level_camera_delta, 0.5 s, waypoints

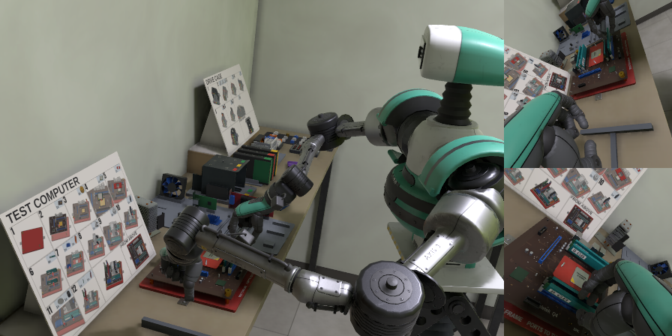R 42 650 1185, -5 100 0, -95 -4 31, 11, tips 15 34 124, 24 61 125, 6 60 125, -10 41 60, -21 39 56. L -68 598 865, 0 100 0, 15 0 -99, 8, tips 18 -30 107, 18 -64 108, 7 -44 74, -10 -41 66, -22 -39 60. Base. Camera 1565, 3 35 94, 100 -10 0

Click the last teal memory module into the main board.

R503502499500500500501t500500500i500500500m500500500r500498505l500500503 L500500500500500500499t501500499i500500500m500500500l500499500 B500500500
